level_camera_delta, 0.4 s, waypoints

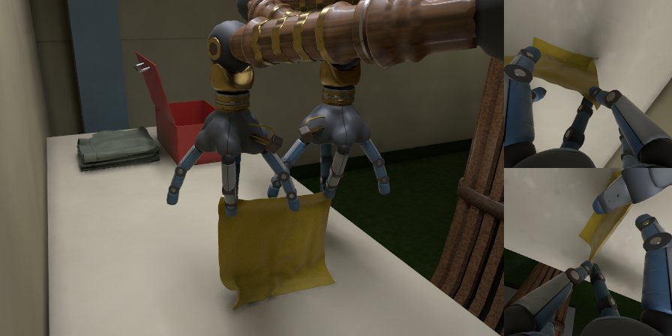R 164 365 783, 0 100 0, -12 0 99, 0, tips 0 -1 179, 116 0 177, 3 13 185, -115 0 177. L -29 364 721, 1 100 1, -8 1 -100, 0, tips 0 17 184, 115 0 177, -1 1 178, -115 0 177. Base. Camera 575, 1 38 93, 100 -2 0

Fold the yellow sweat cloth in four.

R490529530500501500500t500522485i500500500m497456471r500500500 L490529530500500501500t500466480i500500500m501531477
